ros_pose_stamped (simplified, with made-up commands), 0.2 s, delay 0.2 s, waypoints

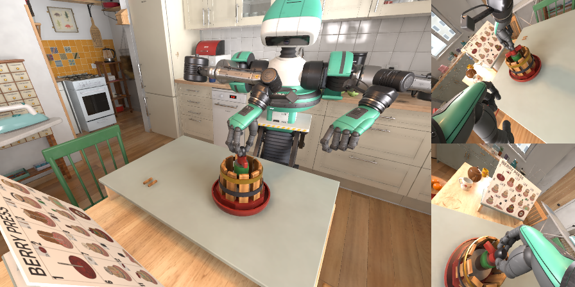R 507 -36 292, 2 -1 -100, 82 -57 2, 17, tips 15 31 124, 24 63 125, 6 64 124, -10 43 56, -22 42 51. L 425 223 299, 0 0 -100, -71 70 0, 31, tips 16 -16 107, 16 -79 108, 6 -44 74, -10 -40 66, -22 -39 60. Base. Camera 1035 132 595, -80 -39 -45, -43 90 -3
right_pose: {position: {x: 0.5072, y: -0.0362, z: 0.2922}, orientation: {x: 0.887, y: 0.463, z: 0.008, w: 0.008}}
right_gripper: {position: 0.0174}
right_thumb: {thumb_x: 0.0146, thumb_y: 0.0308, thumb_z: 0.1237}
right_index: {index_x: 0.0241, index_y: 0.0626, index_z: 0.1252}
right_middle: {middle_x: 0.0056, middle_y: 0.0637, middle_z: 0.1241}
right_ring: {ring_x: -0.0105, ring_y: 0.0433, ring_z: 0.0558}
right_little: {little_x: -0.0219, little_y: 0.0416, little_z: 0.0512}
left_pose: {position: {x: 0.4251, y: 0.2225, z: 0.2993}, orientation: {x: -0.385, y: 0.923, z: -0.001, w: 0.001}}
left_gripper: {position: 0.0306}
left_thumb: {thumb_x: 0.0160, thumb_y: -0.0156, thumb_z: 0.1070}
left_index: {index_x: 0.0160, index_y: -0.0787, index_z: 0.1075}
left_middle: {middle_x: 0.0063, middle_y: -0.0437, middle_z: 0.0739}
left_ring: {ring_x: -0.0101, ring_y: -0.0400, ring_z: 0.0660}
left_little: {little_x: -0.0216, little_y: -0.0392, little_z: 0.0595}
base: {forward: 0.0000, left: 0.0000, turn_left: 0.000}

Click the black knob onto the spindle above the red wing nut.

right_pose: {position: {x: 0.5072, y: -0.0362, z: 0.2748}, orientation: {x: 0.888, y: 0.461, z: -0.005, w: 0.003}}
right_gripper: {position: 0.0011}
right_thumb: {thumb_x: 0.0173, thumb_y: 0.0516, thumb_z: 0.1167}
right_index: {index_x: 0.0220, index_y: 0.0518, index_z: 0.1221}
right_middle: {middle_x: 0.0056, middle_y: 0.0536, middle_z: 0.1212}
right_ring: {ring_x: -0.0098, ring_y: 0.0428, ring_z: 0.0562}
right_little: {little_x: -0.0215, little_y: 0.0415, little_z: 0.0513}
left_pose: {position: {x: 0.4269, y: 0.2219, z: 0.2986}, orientation: {x: -0.381, y: 0.925, z: 0.001, w: -0.001}}
left_gripper: {position: 0.0309}
left_thumb: {thumb_x: 0.0159, thumb_y: -0.0152, thumb_z: 0.1073}
left_index: {index_x: 0.0157, index_y: -0.0788, index_z: 0.1073}
left_middle: {middle_x: 0.0063, middle_y: -0.0437, middle_z: 0.0733}
left_ring: {ring_x: -0.0101, ring_y: -0.0399, ring_z: 0.0659}
left_little: {little_x: -0.0211, little_y: -0.0391, little_z: 0.0595}
